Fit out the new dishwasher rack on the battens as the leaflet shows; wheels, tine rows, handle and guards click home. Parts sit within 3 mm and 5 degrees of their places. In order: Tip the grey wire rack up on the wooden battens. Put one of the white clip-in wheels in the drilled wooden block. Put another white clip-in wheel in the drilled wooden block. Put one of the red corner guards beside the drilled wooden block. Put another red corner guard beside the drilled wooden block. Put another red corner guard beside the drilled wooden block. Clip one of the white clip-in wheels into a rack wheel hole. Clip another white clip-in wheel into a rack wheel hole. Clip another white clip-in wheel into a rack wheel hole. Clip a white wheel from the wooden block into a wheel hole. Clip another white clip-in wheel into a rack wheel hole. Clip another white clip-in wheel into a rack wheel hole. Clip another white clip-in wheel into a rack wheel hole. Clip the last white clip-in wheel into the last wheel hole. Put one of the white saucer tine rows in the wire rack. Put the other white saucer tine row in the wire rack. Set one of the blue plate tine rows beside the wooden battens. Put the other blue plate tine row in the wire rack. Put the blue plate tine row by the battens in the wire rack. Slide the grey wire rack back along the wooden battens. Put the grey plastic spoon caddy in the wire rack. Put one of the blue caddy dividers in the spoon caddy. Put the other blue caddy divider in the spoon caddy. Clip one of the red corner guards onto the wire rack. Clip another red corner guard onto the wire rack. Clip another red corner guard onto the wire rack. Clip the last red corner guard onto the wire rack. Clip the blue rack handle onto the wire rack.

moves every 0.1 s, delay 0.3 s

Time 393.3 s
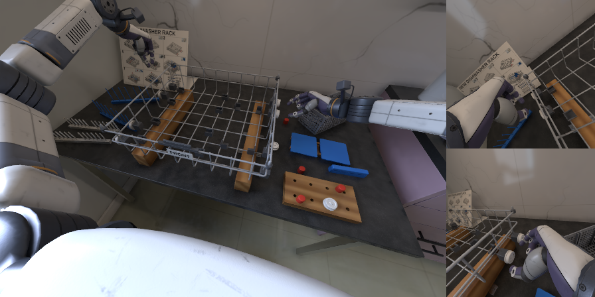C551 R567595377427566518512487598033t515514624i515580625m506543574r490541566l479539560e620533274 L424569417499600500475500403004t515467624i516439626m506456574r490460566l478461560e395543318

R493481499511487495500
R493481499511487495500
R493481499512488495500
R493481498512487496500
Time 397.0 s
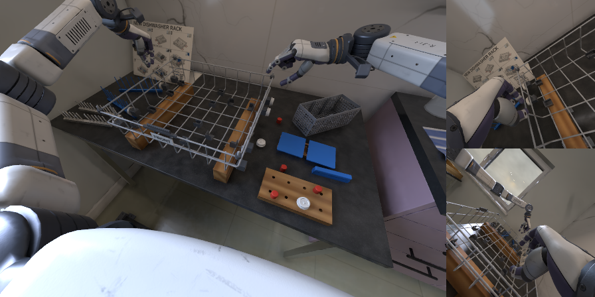C551 R543560371442579519420440501033t515514624i515580625m506543574r490541566l479539560e605532286 L424569417499600500475500403004t515467624i516439626m506456574r490460566l478461560e393543321

B491456526
B492465521
B494476514
B497489507
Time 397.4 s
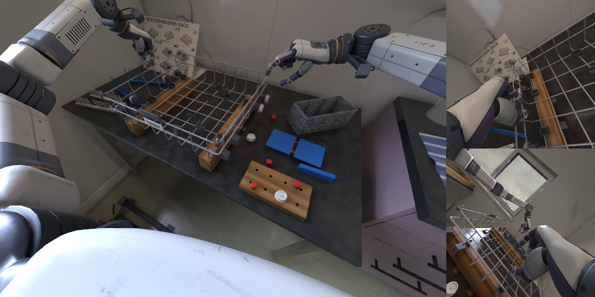C551 R542560371442579519420440501033t515514624i515580625m506543574r490541566l479539560e605532287 L424569417499600500475500403004t515467624i516439626m506456574r490460566l478461560e393543321

hold
hold
hold
hold
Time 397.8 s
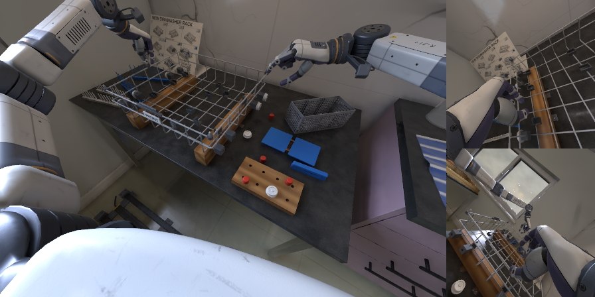C551 R542560371441579520420440501033t515514624i515580625m506543574r490541566l479539560e607532287 L424569417499600500475500403004t515467624i516439626m506456574r490460566l478461560e394543319

hold
hold
hold
hold
